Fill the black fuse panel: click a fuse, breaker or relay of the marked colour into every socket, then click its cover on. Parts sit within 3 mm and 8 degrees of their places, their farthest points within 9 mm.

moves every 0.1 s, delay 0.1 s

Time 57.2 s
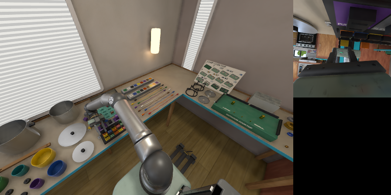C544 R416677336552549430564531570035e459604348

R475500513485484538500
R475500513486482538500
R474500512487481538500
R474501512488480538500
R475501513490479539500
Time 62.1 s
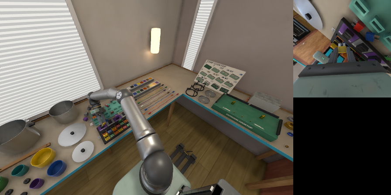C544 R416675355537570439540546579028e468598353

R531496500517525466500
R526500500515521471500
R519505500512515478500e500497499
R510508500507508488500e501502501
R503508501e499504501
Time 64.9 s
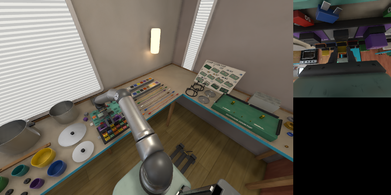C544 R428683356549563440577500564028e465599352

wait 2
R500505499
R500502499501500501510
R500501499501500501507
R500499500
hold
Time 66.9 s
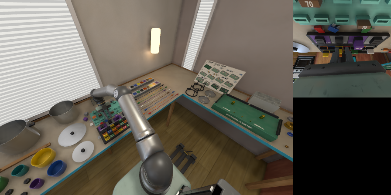C544 R418677375534586462568506573020e468592351

R473500553518489519500e501498501
R473500553519489517500
R475501550518490516500
R476501545517490515500
R482500536514492511500
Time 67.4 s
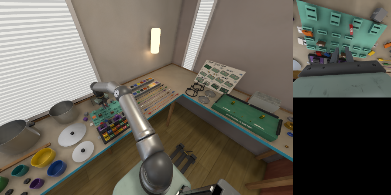C544 R404677403507600497551499586020e468593351

R488500524510495507500
R493501512506497504500
hold
hold
hold
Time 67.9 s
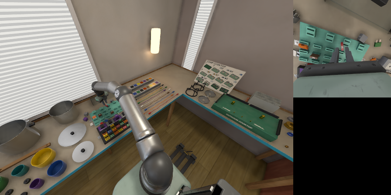C544 R399677412497599510545492589020e468593351

hold
R501511501
R501520502
R500521502499501500500
R500514501
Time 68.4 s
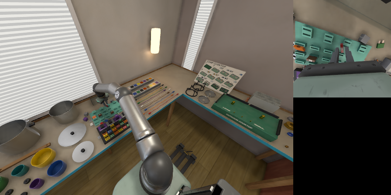C544 R399684413498600510545493589020e467598352

R500508500500500500500
R500502500
hold
R500500500500500500481
hold
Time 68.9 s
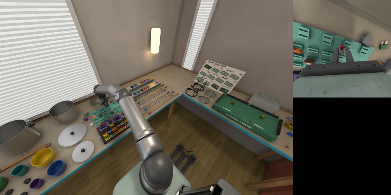C544 R399686413498600510545492589020e467599352

hold
hold
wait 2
R500493500
R501485498500499500500
R506476490499493500500
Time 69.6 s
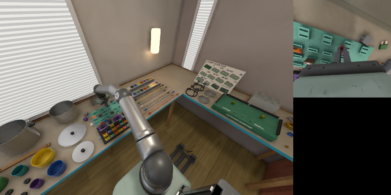C544 R399684413497599510545492589008e467596352

R514472481498486499500e525465501
R523472470498478499500e536457501
R529476459497472499500e542455498
R533484453497470499500e543459496
R535493451496469500500e542466495
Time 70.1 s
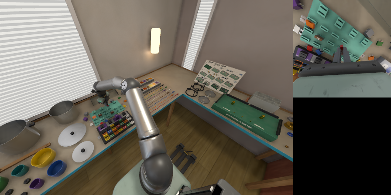C544 R410670397496600506509495599008e486573351

R535499451496469500500e540473494
R535502451497470500500e538479494
R535505451497470501500
R533510454497471502500
R526516463498477501500
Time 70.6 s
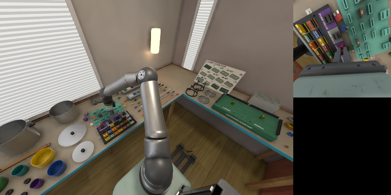C544 R430671370494600498453499588008e506562347

R517520475498485501500
R508517488499492501500
R503511496
R500505500
hold
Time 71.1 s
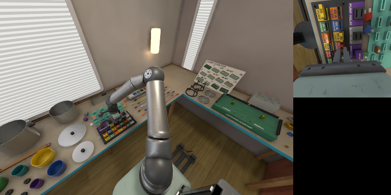C544 R436679360493600495436500577008e509563348

hold
R500500500
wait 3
R499502500
R499504500
R500504500
R500503500
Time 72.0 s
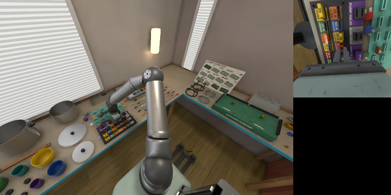C544 R436680361493600495436500577008e508564349

R500504500e500505503
R500505500
R500504500
hold
hold
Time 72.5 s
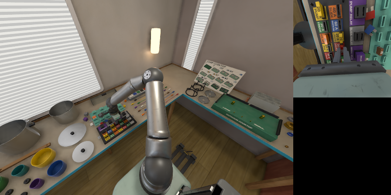C544 R436682361493600495436500577008e508565350

hold
R500503500
R500506500
R500508500
R500508500
R500507500
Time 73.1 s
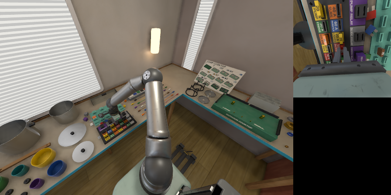C544 R436683361493600495436499577008e507566350

R500509500
hold
hold
R500505500
R500502500499500499510
R500501500
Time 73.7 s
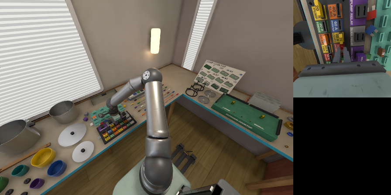C544 R436683361493600495436500577009e507566350

R500500501500500500500
hold
R500500500
hold
hold
hold
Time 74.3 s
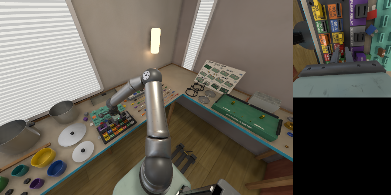C544 R436684361493600494436500577018e507566350

R500492500
R500485503500501501500
R501485516500505504500
R501489532500509507518
R502493546500513510500e526514508
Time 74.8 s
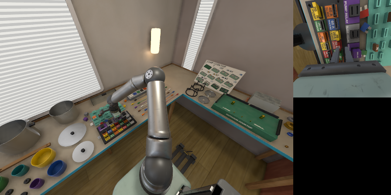C544 R436678368487599495442497582030e512565349

R502497555499515512500
R503499559498516513500
R502500559498516513500
R502501558497515514500
R502502558496515514500
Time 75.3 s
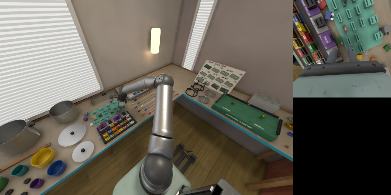C544 R437677400463593499471490595036e526580356

R503504559495516514500
R502506558495515514500
R502510554495513513500
R501512549495512512500
R500512537495510510500
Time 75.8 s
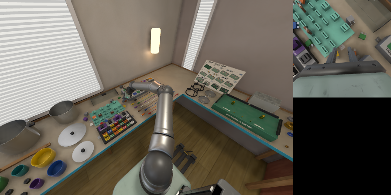C544 R439681430441581502499496600036e529605363

R500510525497507507500
R500505513499503504500
hold
hold
hold
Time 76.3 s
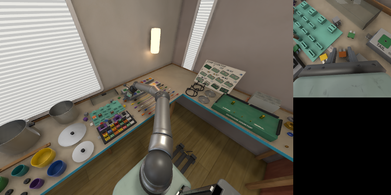C544 R439683437436576504505500600036e526613364

hold
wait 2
R500510500e500508500
R500520500e498515501
R499521500e497514501
R499514500e498509500
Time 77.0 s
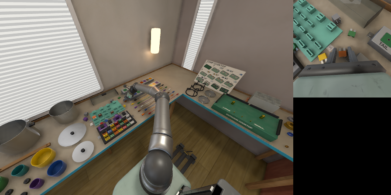C544 R439689437436577504505500600036e526617364

R500508499
hold
hold
R500500500500500499465
hold
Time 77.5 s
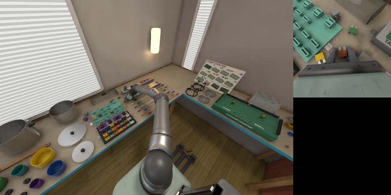C544 R439691437436577504505500600036e525618364

hold
hold
hold
hold
R500495500
R500489499499501499500
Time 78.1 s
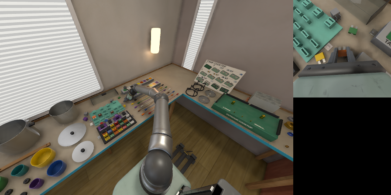C544 R439691437436577504505499600028e525617364

R498483493494504494500
R496479486489508487500
R493480478485512481500
R492483472483515477500
R491489468483516475500e457470495
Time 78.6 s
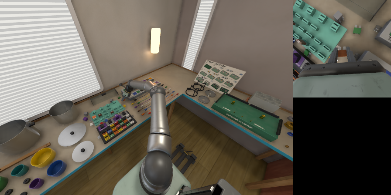C544 R437681428459591495525517595028e513598363

R490494466485517474500e453479494
R490498466487517473500e450487492
R490499464488517472500e449496491
R490500464490518472500e449503490
R490502466492517473500e452511489
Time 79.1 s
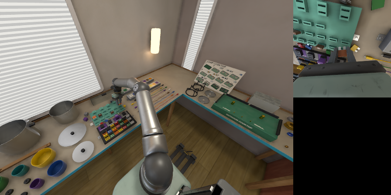C544 R431680409503597478564515575028e487593359

R492505471494513477500
R494509478497509482500
R497510488499505490500
R499509496499502497500
R500505500
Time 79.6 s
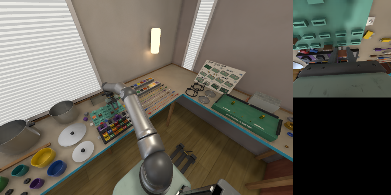C544 R428683399525592470577500564028e473600356

hold
hold
hold
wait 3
R501502500
R502504499
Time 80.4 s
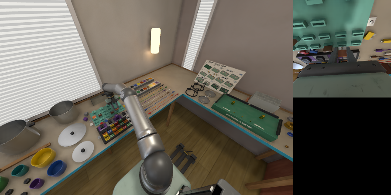C544 R428684399525592470577500564028e473600356

R501505500
R500504500
R499504500
R499504501
R499504501
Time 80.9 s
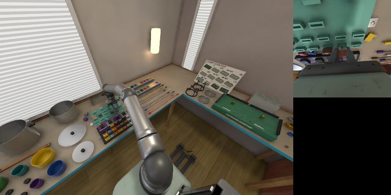C544 R428687399525592470577500564028e473602356

hold
hold
R500501500500500500511
hold
hold
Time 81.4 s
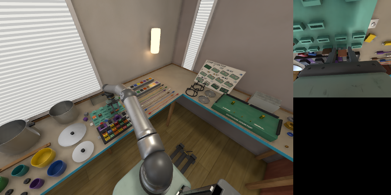C544 R428687399525592470577500564039e473602356

hold
hold
hold
hold
R500490500
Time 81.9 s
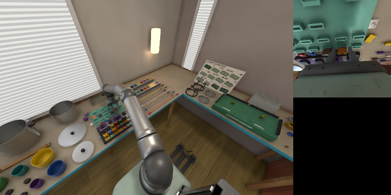C544 R428687399525592470577500564039e473602356

R500481500501502500500
R500483500505511499500
R500491501510521497500
R500496501513531497500
R499499500515537498500
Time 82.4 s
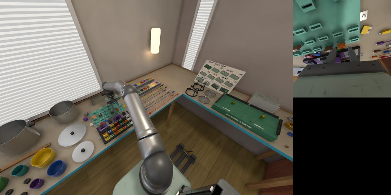C544 R428681399520595475592490537039e476591355

R500500500515539498500e510473495
R500500500514540499500
R500500501513541501500
R499500500512540502500
R500500500510538503500
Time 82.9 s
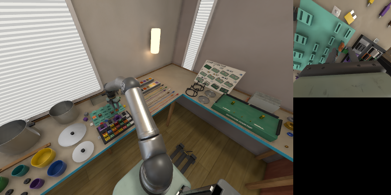C544 R428681399507599491591489460039e479577350

R500500500509535504481
R500500500507528503500
R500500500504519502500e501492495
R500500500502510502500
hold
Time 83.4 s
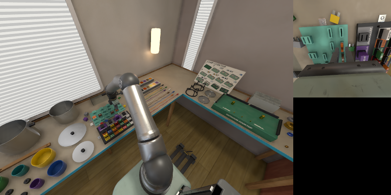C544 R428681399500600500564500423020e479570346

hold
hold
hold
R500506500499500499500
R499512500
R499513500
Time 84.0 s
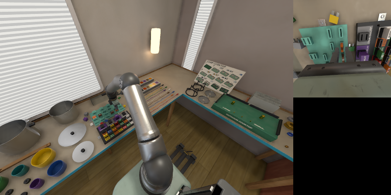C544 R428683399501600499564499423020e478572347

R500509500
hold
hold
R500500499500500500481
hold
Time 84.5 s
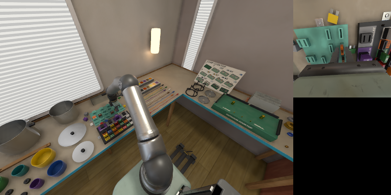C544 R428686399501600499564499423014e478573347

hold
hold
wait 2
R500494500
R501486499
R507479492
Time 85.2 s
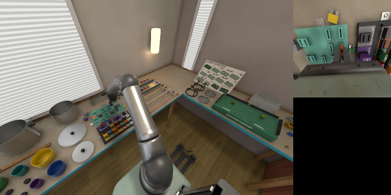C544 R428683399501600499564499423008e478571346

R515476484
R524480473
R531488464
R534495460500500500500e521469480
R533499462e520474482
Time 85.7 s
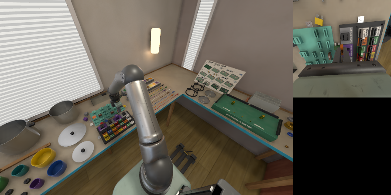C544 R442674383500600500564500423008e487553336

R527504469
R519508478
R510510489
R503509497
hold
